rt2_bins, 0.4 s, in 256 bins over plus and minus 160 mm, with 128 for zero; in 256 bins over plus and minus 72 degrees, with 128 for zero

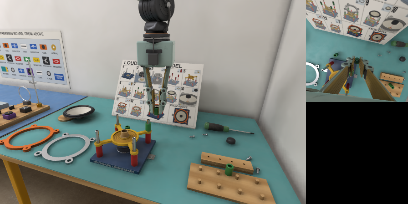R 668 -406 128, 2 -2 -100, 8 -100 3, 19. Camera 95 -565 375, 89 27 -36, 30 -95 2

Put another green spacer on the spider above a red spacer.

0 88 201 147 129 128 140 236
